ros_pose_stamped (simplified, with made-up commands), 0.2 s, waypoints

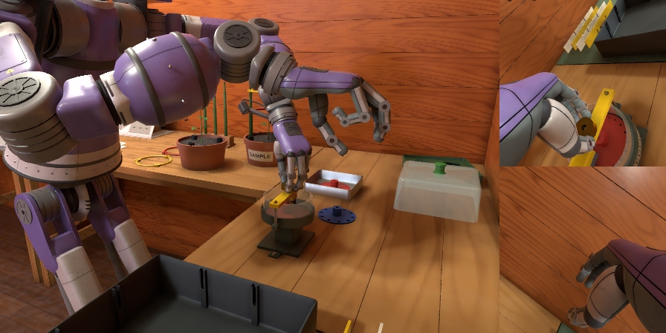R 666 -72 304, 46 9 -88, 87 17 47, 40, tips 15 20 124, 24 74 125, 6 74 125, -10 40 66. L 482 112 144, -1 0 -100, -76 65 1, 23, tips 14 -28 124, 24 -66 125, 6 -65 125, -10 -40 58. Base. Camera 779 -630 434, -45 84 -30, 88 47 -1
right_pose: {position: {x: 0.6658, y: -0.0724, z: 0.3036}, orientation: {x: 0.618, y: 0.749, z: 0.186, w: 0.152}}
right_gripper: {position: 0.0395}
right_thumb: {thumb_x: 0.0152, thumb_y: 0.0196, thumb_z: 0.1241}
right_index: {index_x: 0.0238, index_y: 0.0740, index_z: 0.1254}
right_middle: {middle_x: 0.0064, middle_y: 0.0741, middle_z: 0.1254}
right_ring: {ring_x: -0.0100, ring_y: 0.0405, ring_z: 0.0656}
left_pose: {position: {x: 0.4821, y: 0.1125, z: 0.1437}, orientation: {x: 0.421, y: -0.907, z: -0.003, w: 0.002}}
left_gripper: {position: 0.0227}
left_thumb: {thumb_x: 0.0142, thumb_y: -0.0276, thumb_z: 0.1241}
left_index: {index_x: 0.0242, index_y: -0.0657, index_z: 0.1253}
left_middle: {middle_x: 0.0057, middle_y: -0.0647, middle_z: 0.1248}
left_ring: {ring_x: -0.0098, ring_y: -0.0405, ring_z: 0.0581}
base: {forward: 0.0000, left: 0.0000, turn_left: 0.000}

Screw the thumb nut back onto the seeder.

right_pose: {position: {x: 0.6655, y: -0.0725, z: 0.3032}, orientation: {x: 0.618, y: 0.749, z: 0.186, w: 0.151}}
right_gripper: {position: 0.0397}
right_thumb: {thumb_x: 0.0153, thumb_y: 0.0193, thumb_z: 0.1241}
right_ring: {ring_x: -0.0100, ring_y: 0.0403, ring_z: 0.0655}
left_pose: {position: {x: 0.4821, y: 0.1124, z: 0.1437}, orientation: {x: 0.311, y: -0.950, z: 0.001, w: 0.001}}
left_gripper: {position: 0.0079}
left_thumb: {thumb_x: 0.0165, thumb_y: -0.0470, thumb_z: 0.1179}
left_index: {index_x: 0.0227, index_y: -0.0557, index_z: 0.1225}
left_middle: {middle_x: 0.0056, middle_y: -0.0564, middle_z: 0.1216}
left_ring: {ring_x: -0.0098, ring_y: -0.0413, ring_z: 0.0568}
base: {forward: -0.0003, left: -0.0001, turn_left: 0.000}
